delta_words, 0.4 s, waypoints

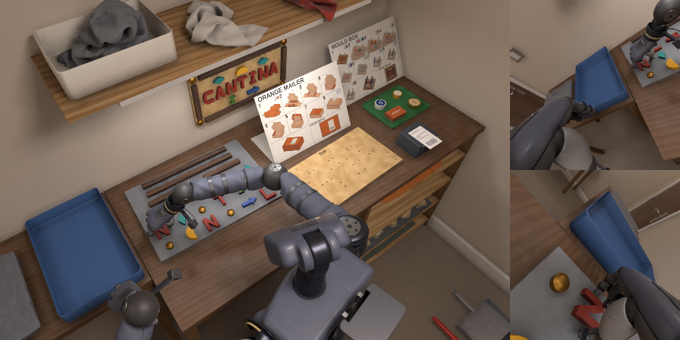R -375 1218 751, -16 96 24, -84 0 -54, 34, tips 15 13 124, 15 80 125, 6 44 75, -10 40 66, -22 39 60. L -325 994 385, 0 100 0, 74 0 -67, 96, tips 15 12 123, 21 -106 124, 4 -106 125, -13 -107 122, -28 -104 102. Base. Camera 1246, -2 76 65, 100 3 0

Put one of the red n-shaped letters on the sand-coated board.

R right 0 close 22t500510499i501490499m500500499r500501499l500500499 L right 0 B500500500
